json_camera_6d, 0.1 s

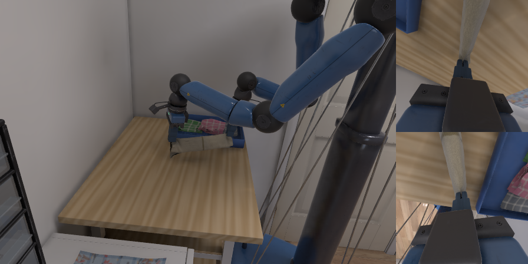R 132 4 1085, -24 87 43, -29 -49 82, 2. L -101 23 1014, -18 84 51, 27 54 -79, 2. Base. Camera 583, 6 -90 -44
{"right": {"position": [0.132, 0.004, 1.085], "rotation": [-0.927, -0.072, -0.367, -0.289, -0.486, 0.825], "gripper": 0.002}, "left": {"position": [-0.101, 0.023, 1.014], "rotation": [0.946, 0.005, 0.326, 0.271, 0.543, -0.795], "gripper": 0.002}, "base": [0.000, 0.000, 0.000]}

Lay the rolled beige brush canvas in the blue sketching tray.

{"right": {"position": [0.138, 0.004, 1.087], "rotation": [-0.943, -0.103, -0.316, -0.231, -0.483, 0.845], "gripper": 0.000}, "left": {"position": [-0.099, 0.017, 1.029], "rotation": [0.958, 0.034, 0.284, 0.220, 0.550, -0.806], "gripper": 0.000}, "base": [0.000, 0.000, 0.000]}
